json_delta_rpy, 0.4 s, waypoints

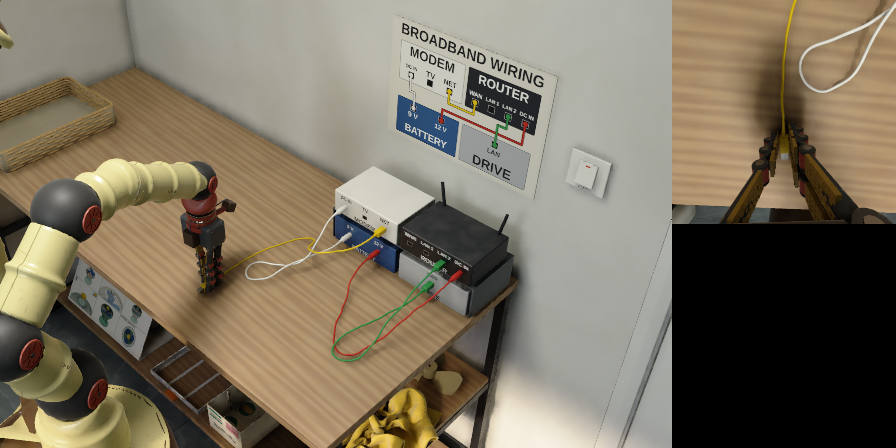R 389 300 21, 0 -1 -100, 42 -91 0, 14. Camera 24 -1048 1277, 36 69 -62, 89 -45 0

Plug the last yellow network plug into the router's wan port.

{"arm": {"position": {"x": 1.4, "y": -0.3, "z": 5.1}, "rotation": {"roll": 0.1, "pitch": -0.7, "yaw": -0.5}, "grip": 0.00}}
